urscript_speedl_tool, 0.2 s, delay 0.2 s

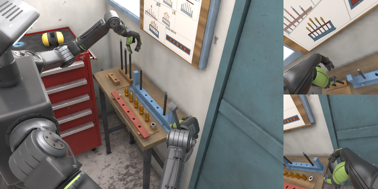R 150 633 639, -30 64 71, 92 -1 40, 46, tips 15 16 124, 24 77 125, 6 77 125, -10 40 66, -21 39 59. L -35 570 1127, 5 100 4, -75 6 -65, 24, tips 15 -27 124, 24 -67 126, 7 -67 126, -10 -40 66, -21 -39 60. Base. Camera 818, 1 61 79, 100 -1 0

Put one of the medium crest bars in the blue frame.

speedl(in_tool([0.000, 0.000, 0.000, 0.00, 0.00, 0.00]), a=5) # right
rq_move(133) # right
set_thumb([0.000, 0.000, 0.000]) # right
set_index([0.000, 0.000, 0.000]) # right
set_middle([0.000, 0.000, 0.000]) # right
set_ring([0.000, 0.000, 0.000]) # right
set_little([0.000, 0.000, 0.000]) # right
speedl(in_tool([-0.051, -0.011, 0.009, 0.00, 0.00, 0.00]), a=5) # left
rq_move(189) # left
set_thumb([0.000, 0.000, 0.000]) # left
set_index([0.000, 0.000, 0.000]) # left
set_middle([0.000, 0.000, 0.000]) # left
set_ring([0.000, 0.000, 0.000]) # left
set_little([0.000, 0.000, 0.000]) # left
set_base([0.000, 0.000, 0.00])
